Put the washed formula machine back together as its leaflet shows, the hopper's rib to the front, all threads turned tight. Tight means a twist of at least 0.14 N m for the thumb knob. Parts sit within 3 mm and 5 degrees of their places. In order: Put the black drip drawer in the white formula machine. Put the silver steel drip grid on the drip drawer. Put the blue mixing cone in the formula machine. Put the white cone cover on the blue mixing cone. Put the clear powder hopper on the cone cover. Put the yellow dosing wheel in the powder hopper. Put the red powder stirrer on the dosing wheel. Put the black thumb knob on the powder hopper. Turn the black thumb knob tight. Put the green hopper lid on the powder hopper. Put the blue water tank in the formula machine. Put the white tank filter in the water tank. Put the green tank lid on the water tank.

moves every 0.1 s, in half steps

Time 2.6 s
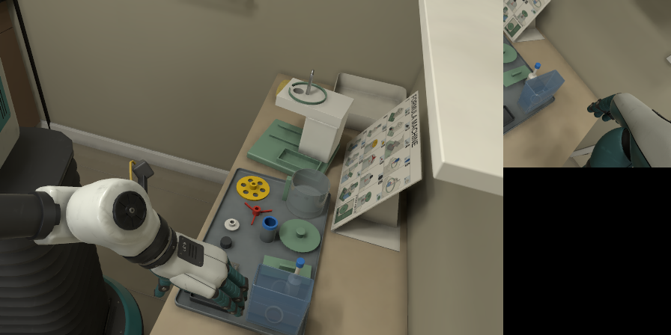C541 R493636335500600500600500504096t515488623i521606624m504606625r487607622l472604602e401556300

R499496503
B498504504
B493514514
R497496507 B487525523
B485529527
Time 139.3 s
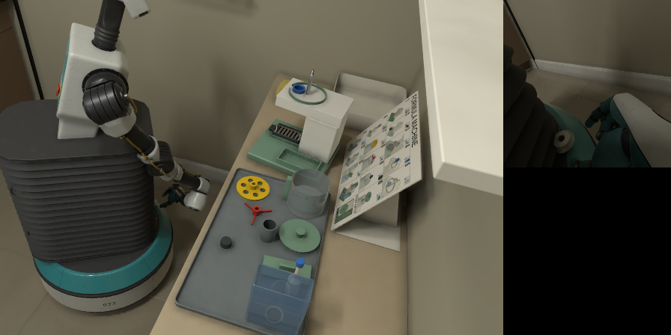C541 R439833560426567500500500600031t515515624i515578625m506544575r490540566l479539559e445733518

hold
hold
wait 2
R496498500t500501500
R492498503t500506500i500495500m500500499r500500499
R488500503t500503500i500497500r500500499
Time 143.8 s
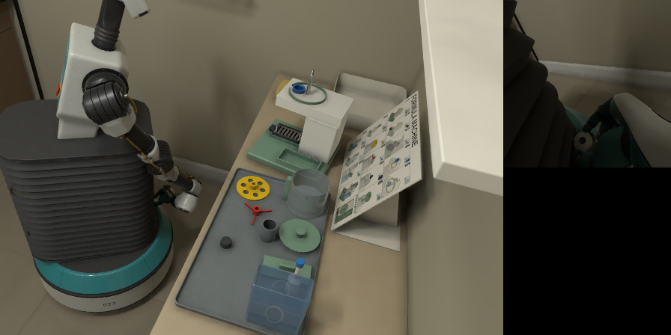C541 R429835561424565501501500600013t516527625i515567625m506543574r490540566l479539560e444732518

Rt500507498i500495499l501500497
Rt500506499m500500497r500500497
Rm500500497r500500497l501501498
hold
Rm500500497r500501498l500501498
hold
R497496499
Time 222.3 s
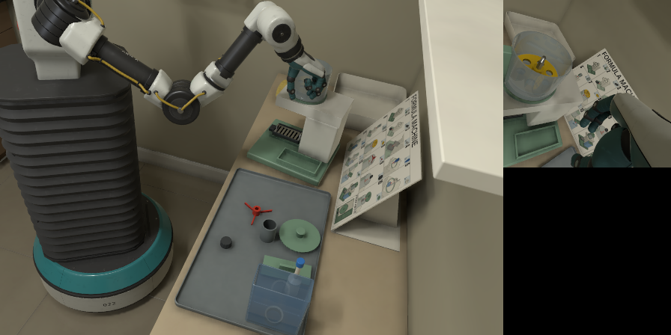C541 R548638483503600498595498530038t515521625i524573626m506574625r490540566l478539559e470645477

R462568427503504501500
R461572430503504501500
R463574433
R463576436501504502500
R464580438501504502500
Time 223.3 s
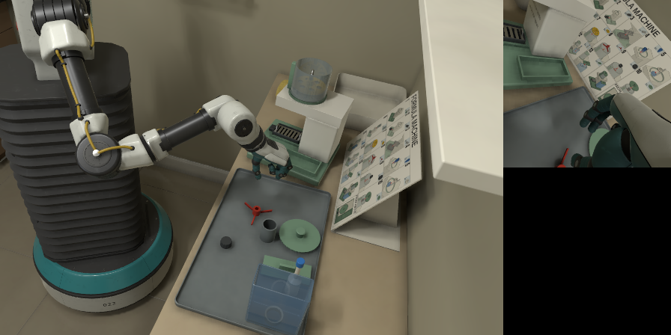C541 R530682449501600500597499524038t515521625i524573626m506574625r490540566l478539559e431652427

R475574459
R479562471
R486548481
R493536488
R497522495
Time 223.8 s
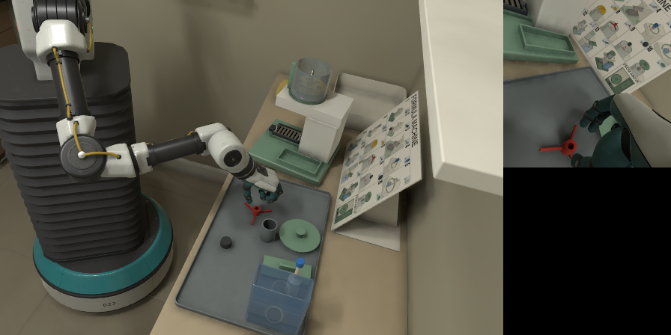C541 R526696443501600500597499524038t515521625i524573626m506574625r490540566l478539559e423651423

hold
R497500502498500501500
hold
R499496503
hold
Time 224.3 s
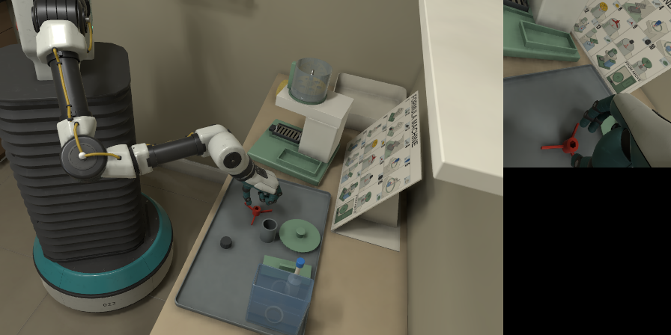C541 R526697443500600500597500524038t515521625i524573626m506574625r490540566l478539559e423653423

hold
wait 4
R499508503t500503499i500498499
R499520503t501508498i499496499m500497499r500500499l501500499
R498528501t500503500i500499500m500499500r500500501l501500500
R498530501t500505499i500498500m500498500r500500499l501500499
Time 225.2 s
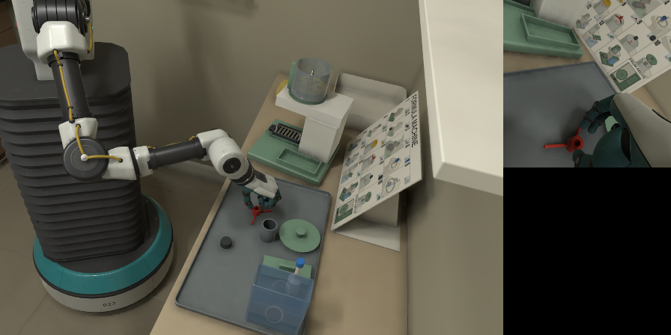C541 R526702443500600500597500524031t515526624i524571625m506572625r490540566l479539559e423655426

R498526501t500509498i500495499m500496499r500500497l500500498
R499516503t500500501i500499500m500499500r499500500l500500501
R499506503t500503500i500499500m500498500r500501500l500501500
Rt500493501i500502501m500500501r500500502l500500502
Rt500495501m500500501
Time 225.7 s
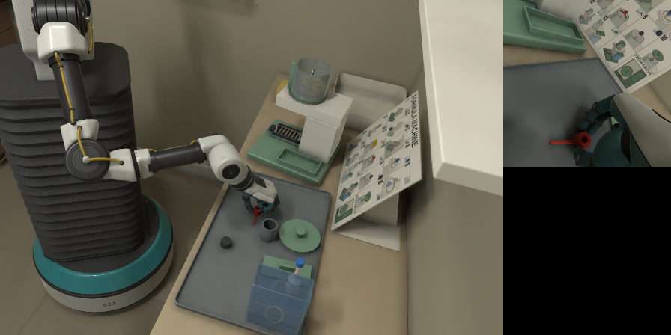C541 R526706443500600500597500524027t515527624i524569625m506570625r490540565l479539559e423658429

Rt500502501i500497501m500496501
Rt500504500i500496500
Rt500506500i500494500m500495500
Rt500505500i500494500m500494500
Ri500495500m500494500
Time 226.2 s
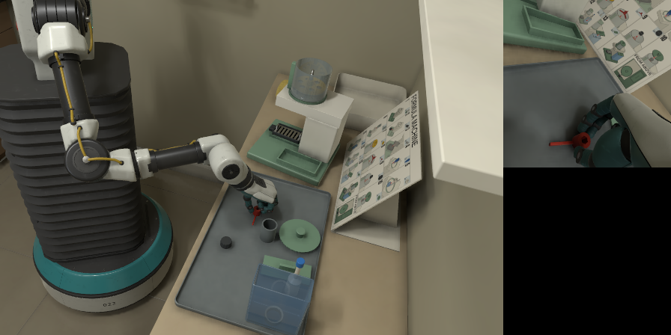C541 R526706443500600500597500524017t515531625i524563626m506563626r490540566l479539560e423658429

Rt500499500i500499500m500494500
Rt500506498i499497499m500498498
Rt501512496i499495498m500497497r500500497l500500498
Rl501500497
Rr500500497
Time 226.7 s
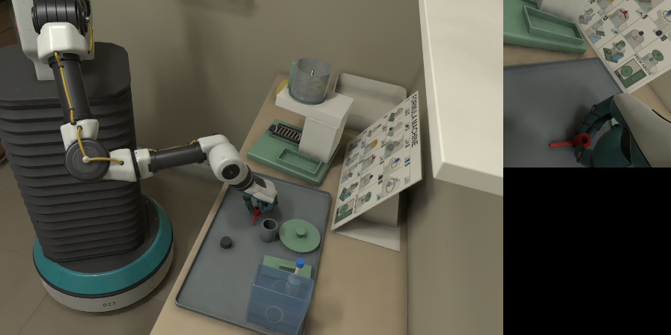C541 R526706443500600500597500524016t515532624i524562625m507563625r490540563l479539557e423658429

Ri499494498m499495498r500500497l501501497
Rr500500497
Rr500500497l500500498
R498494501t501511497r500500497l500500498
R498480501l500500498
R499462503i499493498r500501497l500501498
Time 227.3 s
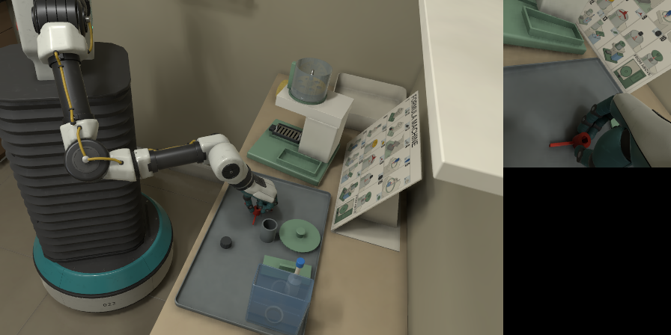C541 R526705443500600500597500524015t515532624i524562625m506562625r490540559l479540553e423657428

R505442516499502498500l500501498
R511428529t501512497
R519416542501502497500r500501499l500501499
R522408550502504496500
R523406556503504498500
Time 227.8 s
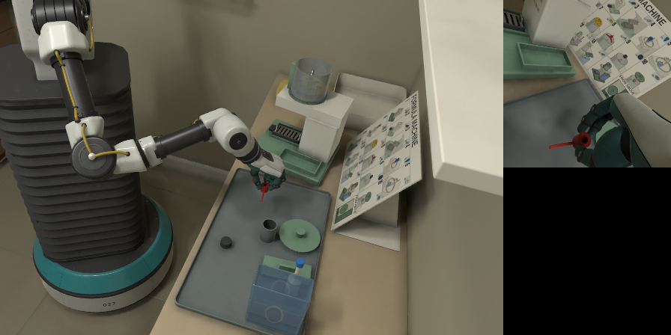C541 R530686451502600500598498522014t514533624i524562625m506562625r490541556l478541551e428655428

R523408556502504499500t502512496i498492497m500495498r499502499
R524408558
R523408559503502501500t503513496
R521408560
R520408558503500501500
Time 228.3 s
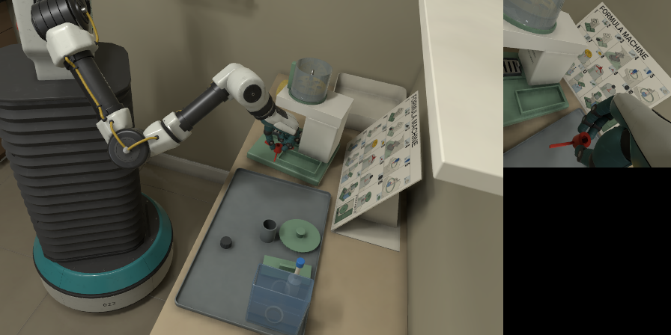C541 R536663466503600502598497519014t515533624i524562625m506561625r490543556l478542551e446658446

R521408560501502502500
R519408561501504502500
R520410566501506502500
R520412566501506502500
R521416572499508503500
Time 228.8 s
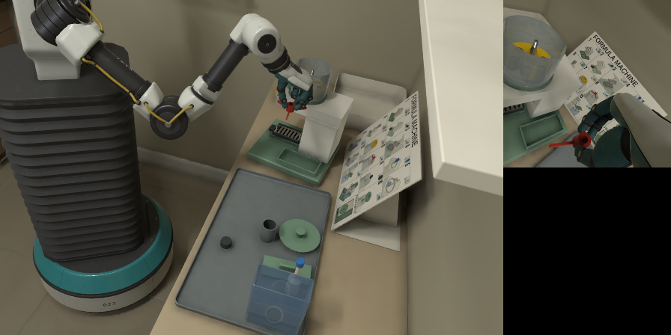C541 R542640482501600504599498515014t515533624i524562625m506561625r490543556l478542551e465651472

R522422576498510501500
R526434583498510501500
R529446588497510499500
R535464594496510498500
R540482595496510498500
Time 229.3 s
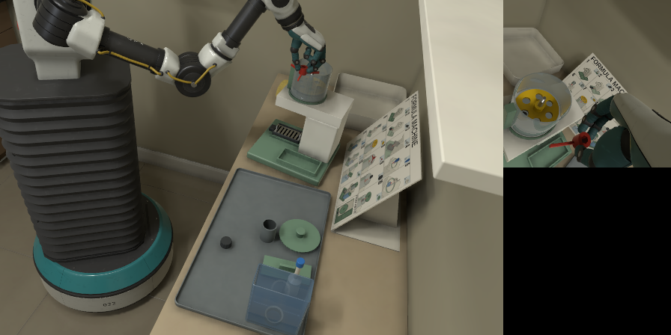C541 R550625504501600503600499506014t515533624i524562625m506561625r490543556l478542551e474635501

R543498591497508499500
R539510582499506498500
R533518564499504498500
R526520550
R515522528
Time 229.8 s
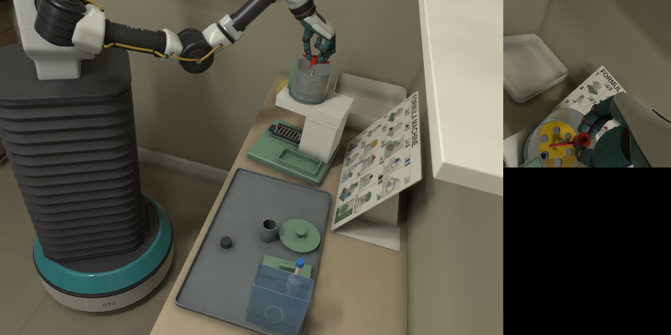C541 R560628523500600501600500501014t515533624i524562625m506561625r490543556l478542551e473627514

R504522510
R497514502
hold
R497498502
hold
Rt501513496i499491498m501496499
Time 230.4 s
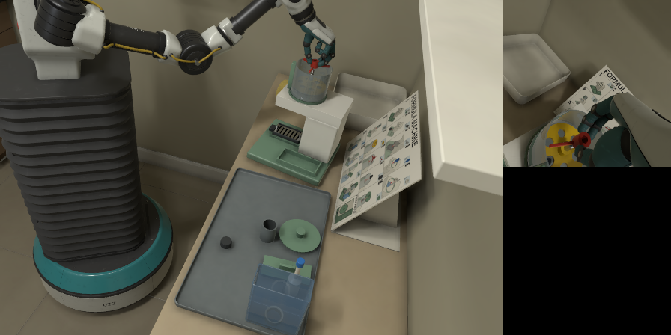C541 R561631524501600501600499501014t515533624i524562625m506561625r490543556l478542551e472629514

hold
R498496501500502500500
hold
R497496502500504500500t503509498i498493498m500497499
R497498502500504500500
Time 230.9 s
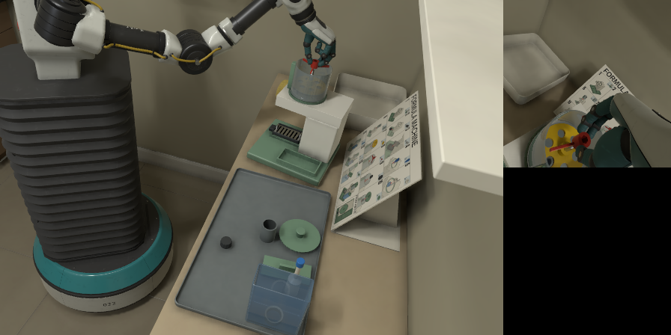C541 R561631524501600501600499500014t514533624i524562626m507562625r490543556l478542551e472629514

R498498501500504500500
R497498499500504500500
R497498499500504500500
hold
R497500502
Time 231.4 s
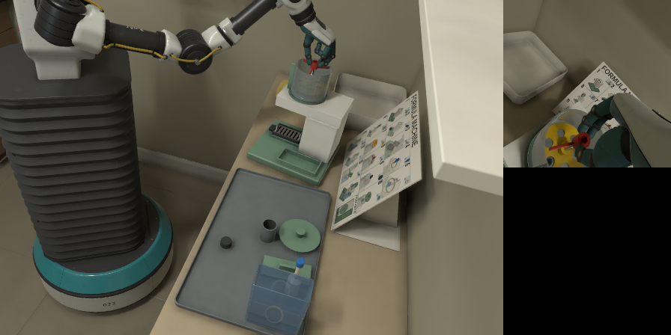C541 R561632524500600501600500496015t515532624i524562626m507562625r490543556l478542551e472629515

R497504502
R497508502
R497506502
R497506502
R498506501
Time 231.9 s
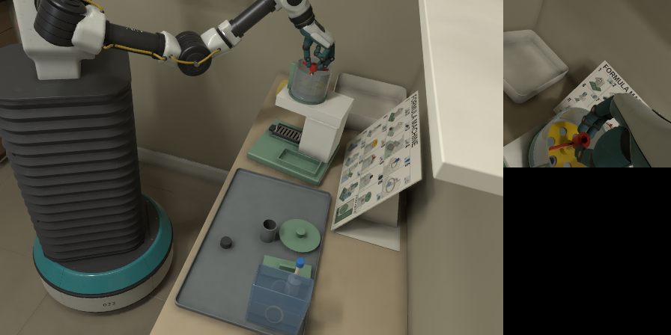C541 R561634524501600501600499497015t515532624i524562626m507562625r490543556l478542551e471630515

R498508501
R498508501
R497508502
R497506502
R497506502
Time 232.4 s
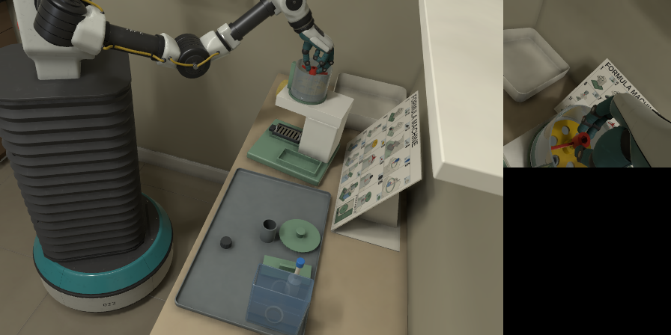C541 R561637524500600501600500497015t515532624i524562626m507562625r490543556l478542551e471632514

R497506502
R498508501
R498508501t503510497
R498508501
R497508502
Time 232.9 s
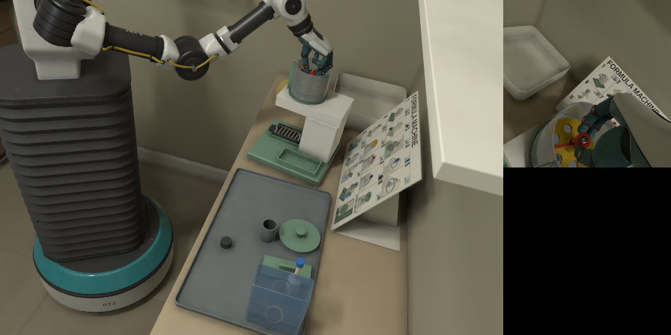C541 R561640524500600501600500497015t515532624i523562626m507562625r490543556l478542551e470634514

R497508502
R497506502
R497504502
hold
hold
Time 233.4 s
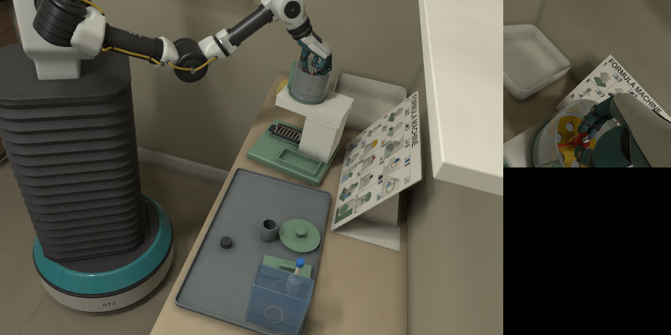C541 R561642524501600501600499496015t515532624i523562626m507562625r490543556l478542551e469635514

R499498503500506500500t503512496i499492497
R499498503500512500500t503510497i499493498m499498500
R497498502500510500500t503512497
Rt504514496i499493498m500497499
Rt504515495i499491497m500496498
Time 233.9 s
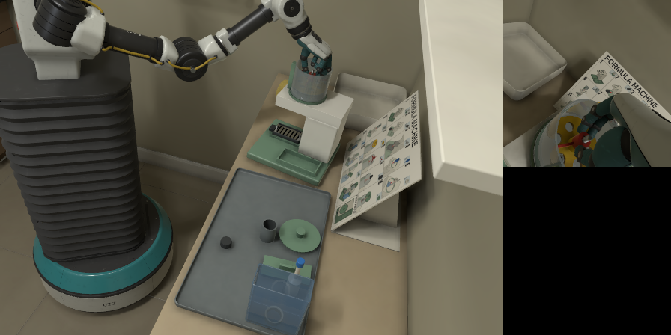C541 R561642524501600502600499491014t515533624i524562626m506561625r490543556l478542551e469635515

Rt504514496
Rt503510497i499493498m500497499
Rt501503499i499498499m500499500
Rt500499500i499501500m500501500
Rt500497500i500503500m500504500
Rt500495500i500505500m500506500
Rt501494500i500506500m500507500r500498504l501498502
R498494501t500496500i500504500m500504500r500499504l501498505
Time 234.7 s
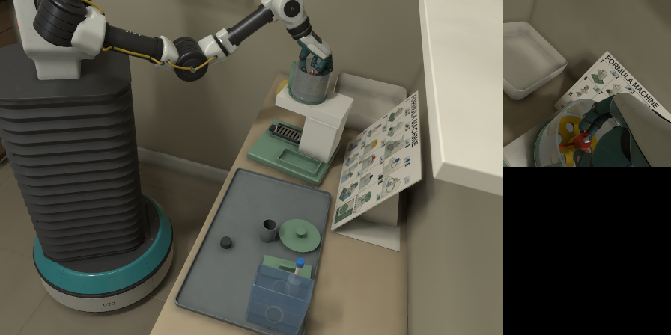C541 R561642524500600502600500491027t515526624i524568625m506568625r490542558l478540552e469635515

Rr500498507l500499504
R498492501r500500504l500499503
R498480501i500499500r500500503l500500502
R498464501r500500502
R496446500r500500502l501500502
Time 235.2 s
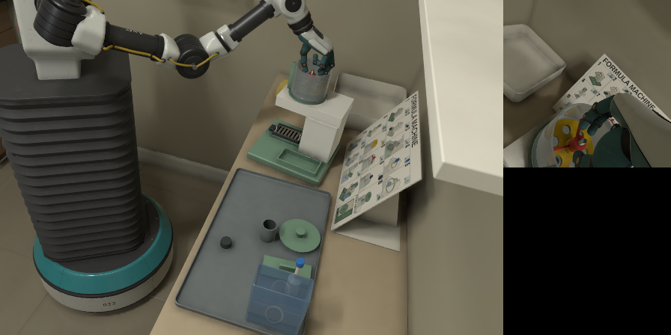C541 R561638524501600501600500491028t515525624i524568625m506569625r490541564l478539557e470633515

R494438499r500500502
R494442483l500500502
R491454463500498500500t500494500i500507500m500506500r500499501l500500502
R484464437501490502500t500492500i500509500m500508500r500499501
R480470416502484503500
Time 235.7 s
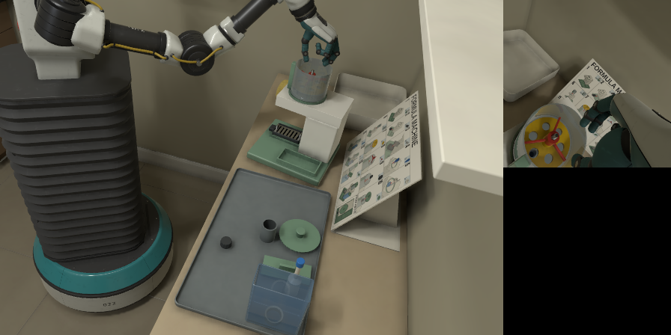C541 R559626514500600502600500495041t515519624i524575626m506575625r490540566l478539560e474628511

R475478403502476503500
R473488399502468503500
R469498401504464502500
R467504402506464501500
R465514406506462499500
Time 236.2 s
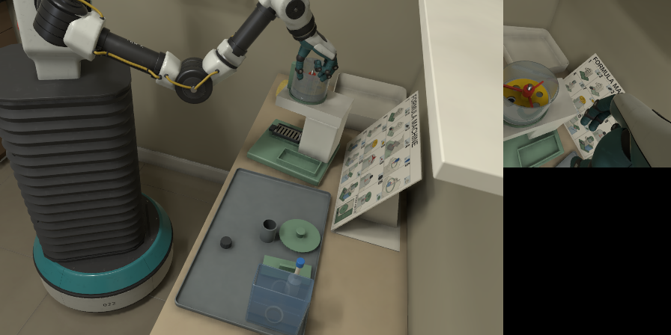C541 R552625488497600504597501525045t515517624i524577626m506577625r490540566l478539560e477633485

R463522410507462496500
R460532414507464493500
R458538418507464493500
R458546425506464494500
R458552429506464494500
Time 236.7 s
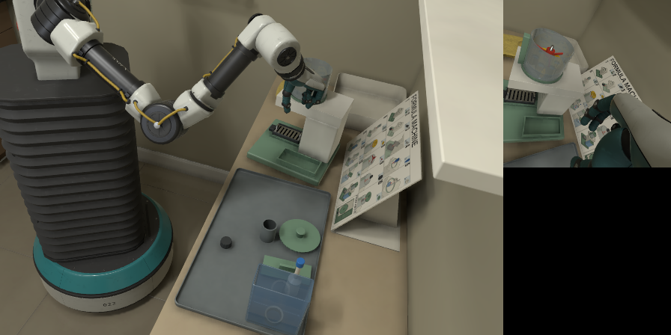C541 R542636466501600508583495556045t515517624i524577626m506577625r490540566l478539560e464640448

R459558434503464493500
R458560437501464494500
R457564442500464496500
R458568444498464497500
R457570447497464499500
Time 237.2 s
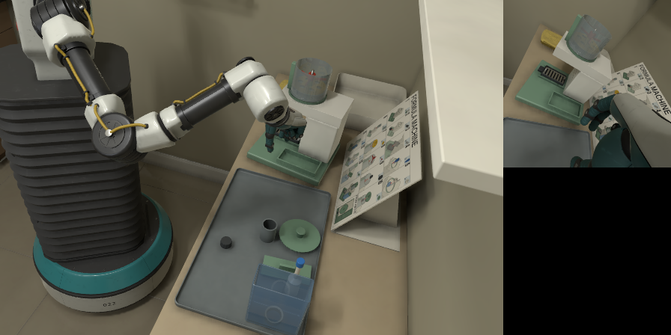C541 R531654450502600508559493580045t515517624i524577626m506577625r490540566l478539560e445635423

R459570450496464500500
R458570451494462501500
R457570449494462501500
R457570449493464500500
R454572449493464500500
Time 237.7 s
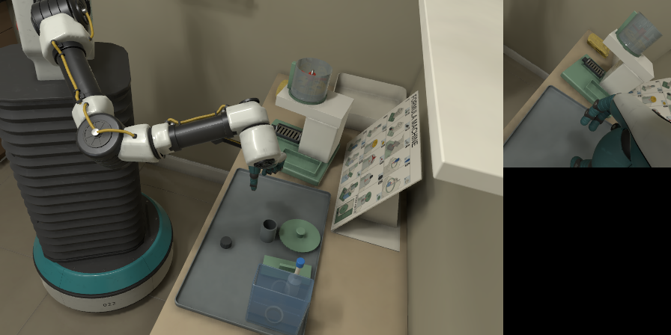C541 R521673436500600503530498595045t515517624i524577626m506577625r490540566l478539560e438633418

R452574445494462501500
R453572444496464500500
R455568443497470499500
R456558445499476498500
R462546451499484498500
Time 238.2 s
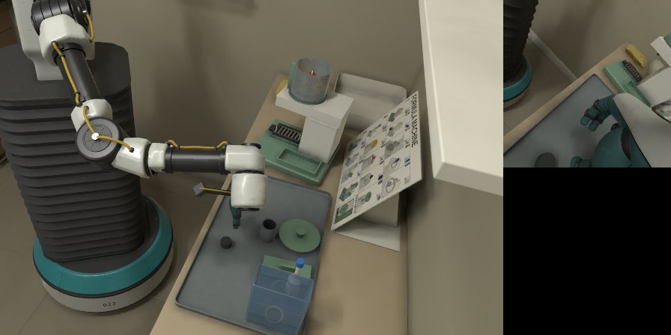C541 R510691420500600501503499600045t515517624i524577626m506577625r490540566l478539560e437636419

R469536458497492499500
R478526469
R483518477
R491506489
R494498499500498500500
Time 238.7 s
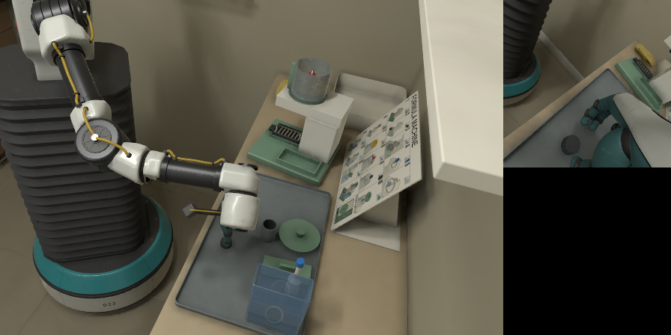C541 R506697414500600500501500600045t515517624i524577626m506577625r490540566l478539560e437637419

hold
hold
R497510502t500501500i500499500
R498522504t501506500i499497500m500498500r500500499l500500499
R498532504t500503500i500496500m500497500r501500500
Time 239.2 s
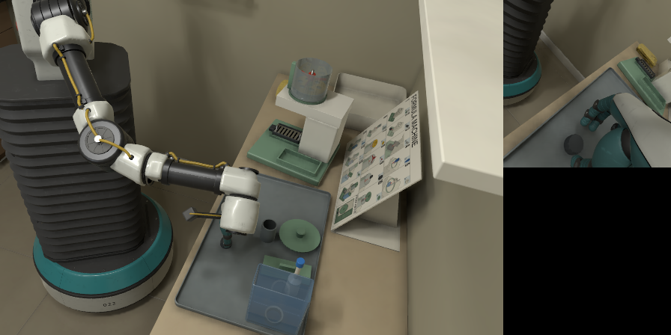C541 R506701414500600500500500600040t515520624i523575626m506576625r490540566l478539559e438639420

R497532502t501506499m500497499r500500499
R497526502t500499500i500499500m501500500r500500501l501500500
R497518502m500499500
hold
R497498502
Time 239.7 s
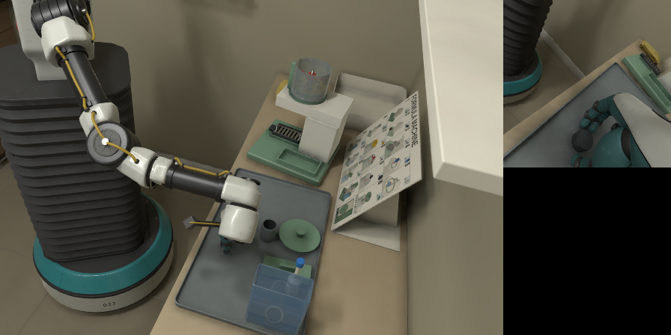C541 R506707414500600500500500600038t515520624i523573625m506573625r490540566l479539559e440642424

hold
R497496502t500504500i500495500m500496500
hold
Rt500504500i500495500m500496500
Rt500503500i500495500m500496500
Rt500503500i500495500m500496500
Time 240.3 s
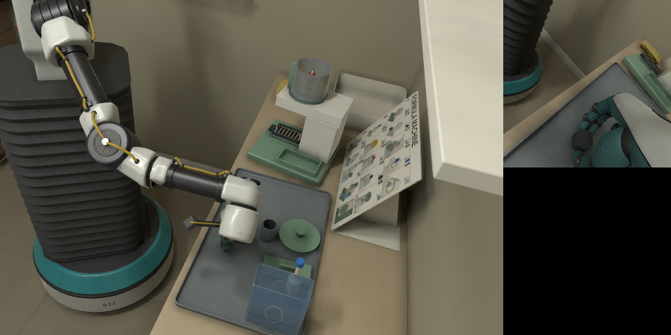C541 R506707414500600500500500600028t515525624i524567626m506568625r490540566l479539559e440642424

Rt500503500i500494500m500496500
Rt500499500i500500499m500496500
Ri500500499m500496500
Rt500504499i500496499m500500499
Rt501512498i499493499m500498499r500500498l500500499
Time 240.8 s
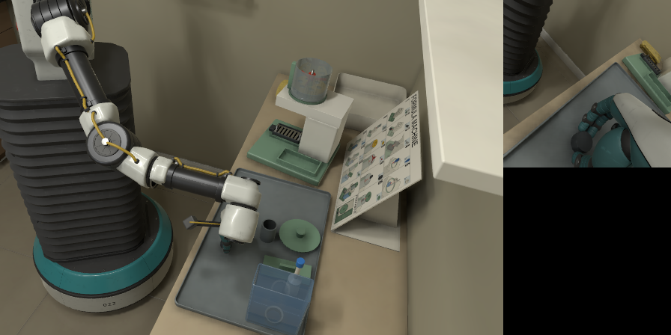C541 R506707414500600500500500600026t515524624i524565625m506564625r490540566l479539559e440642424

Rt501513498i499493499m500497499r500500497l500500497
Rm500496499
Rt502513497i499491498m500495498r500500497l501500497
Rr500500497
Rt502514497m500495498r500500497l501501498
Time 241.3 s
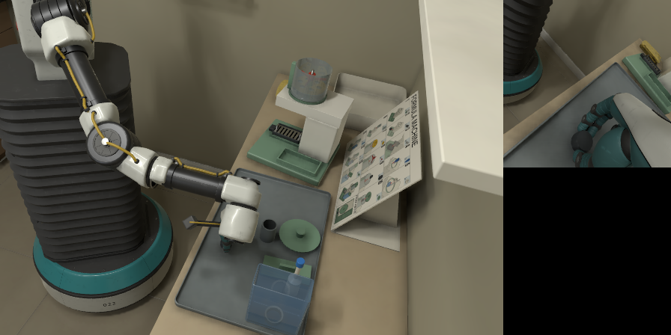C541 R506707414500600500500500600023t515526624i524564626m506564625r490540562l479539556e440642424

Rt502514496i498491497r500500497l500500498
Rm500495498l500500498
Rt502515496r500501497l500500498
Rm500494498l500501498
R495496503i499490497
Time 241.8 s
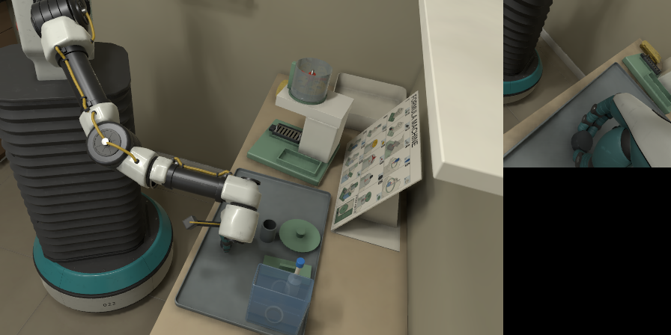C541 R506707414500600500500500600023t515526624i524564626m506564625r490541558l479540552e440642424

Rt502516496r499501499l500501499
Rl500501499
Rr500501499
Rr500501499
R497494502
R498482504
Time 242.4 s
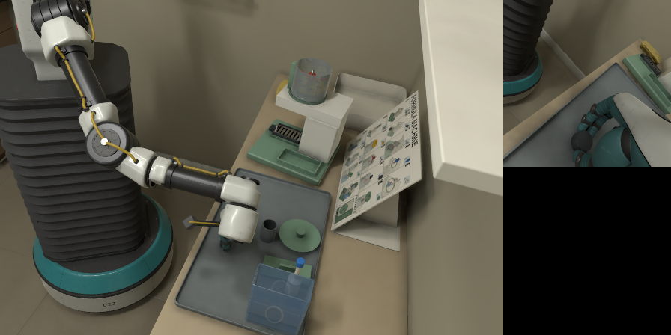C541 R505707414500600500500500600023t515526624i525564626m506564625r490542556l478541551e440642424

R502466511
R511452529
R519446549502502499500
R531438565505504497500
R537430571507508493500
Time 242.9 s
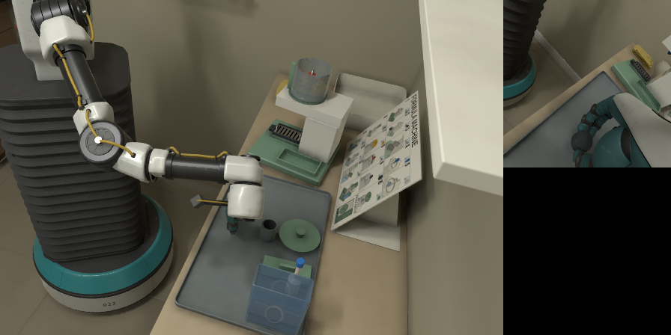C541 R510696423501600501501499600023t515526624i525564626m506564625r490542556l478541551e438639421

R539424570511512491500
R538420568514516492500t503517496i498489497r500501499
R540418564515518490500t503518495m499493497
R539418563515518490500i497488496
R539418563515520490500
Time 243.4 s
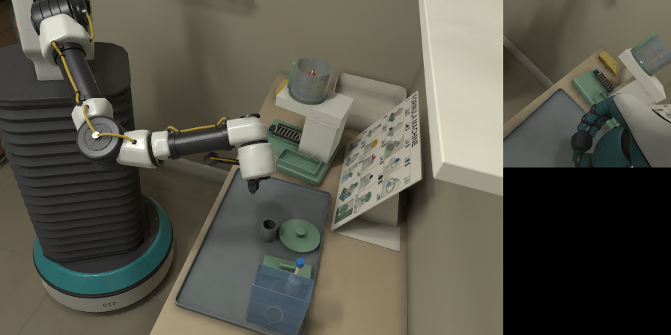C541 R521676441509599512514487598022t515526624i524564626m506564625r490543556l478541551e438635419

R539416563515520490500m500494498
R539416563513518494500
R540418564511514495500
R541420566508514497500
R541422569504512500500
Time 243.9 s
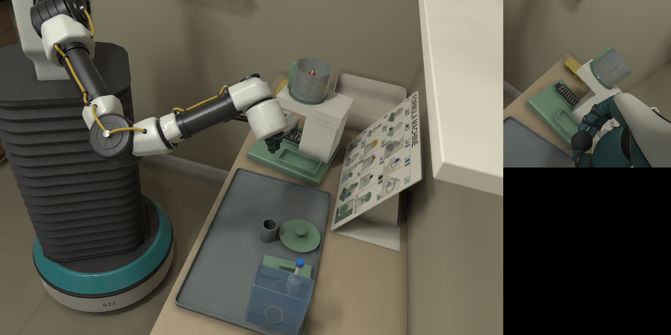C541 R533655457516597520529476593023t515526624i523564626m506563625r490543556l478541551e445636423

R541422573501510502500
R542424575498508504500
R541428578494506506500
R542434582491504508500
R542440587489500509500
